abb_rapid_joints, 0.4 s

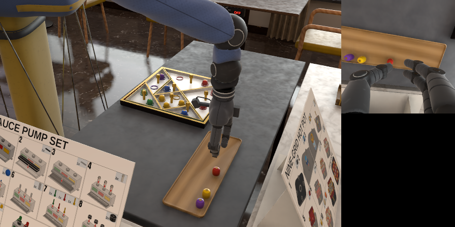R joints 91 67 -117 86 -62 4 36, 705 -648 94, 2 6 -100, 29 95 6, 27, tips 0 -26 177, 15 24 178, -15 24 178. Torso joints 831. Base. Camera 589 -1496 737, -3 85 -53, 100 5 2
MoveAbsJ [90.9,67.2,-117.0,86.2,-61.8,4.4,36.5], vmax, fine, tool0;
g_MoveTo 27.0;
Set_thumb [0.0,-25.5,176.6];
Set_index [15.2,24.1,177.6];
Set_middle [-15.2,23.9,178.0];
Set_torso [831.2];
Set_base [0.0,0.0,0.0];

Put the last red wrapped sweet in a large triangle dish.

MoveAbsJ [88.0,66.4,-117.4,82.0,-59.5,5.0,32.1], vmax, fine, tool0;
Set_thumb [0.0,-25.9,176.6];
Set_index [15.2,24.2,177.6];
Set_middle [-15.2,23.6,177.9];
